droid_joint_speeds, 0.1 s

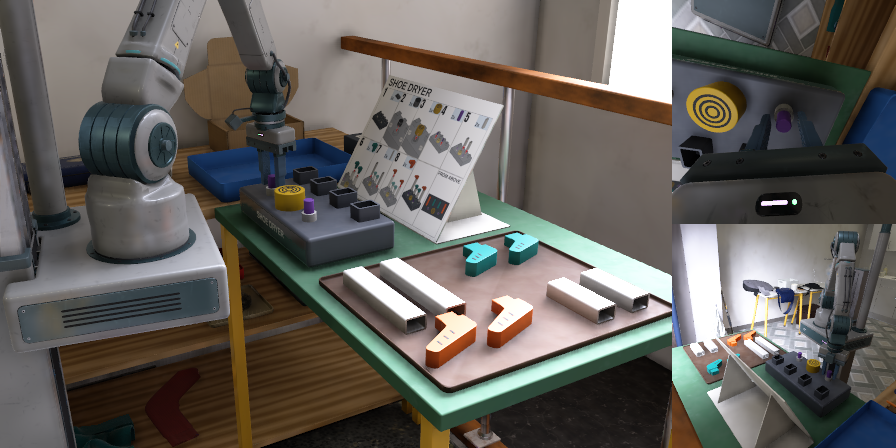R joints -50 34 2 113 -2 32 28, 353 365 94, 1 0 -100, -43 90 0, 38. Torso joints 548. Base. Camera 37 -1063 560, 28 89 -36, 95 -31 -2

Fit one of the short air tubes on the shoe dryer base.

[0.02, -0.09, 0.01, 0.02, 0.00, 0.07, -0.02, 0.66, 0.000, 0.000, 0.000, 0.00]
